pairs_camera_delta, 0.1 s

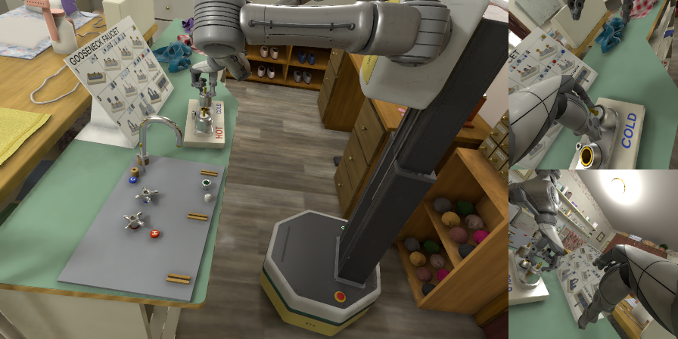R -186 -481 1197, -50 86 13, -44 -12 -89, 104, tips 9 -10 133, 25 112 135, 6 113 135, -11 113 131. L -179 -276 1119, -13 75 66, 79 48 -39, 9, tips 17 -33 122, 18 -70 123, 7 -47 73, -11 -45 65. Base. Camera 1479, 12 -75 -66

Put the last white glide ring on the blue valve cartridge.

R: position x=+0 y=+0 z=+0 thumb thumb_x=+0 thumb_y=+0 thumb_z=+0 index index_x=+0 index_y=+0 index_z=+0 middle middle_x=+0 middle_y=+0 middle_z=+0 ring ring_x=+0 ring_y=+0 ring_z=+0 | L: position x=+0 y=+0 z=+0 grip=+3 thumb thumb_x=+0 thumb_y=+1 thumb_z=+0 index index_x=+0 index_y=-2 index_z=+0 middle middle_x=+0 middle_y=+0 middle_z=+0 ring ring_x=+0 ring_y=+0 ring_z=+0 | base forward=+0 left=+0 turn_left=+0.0
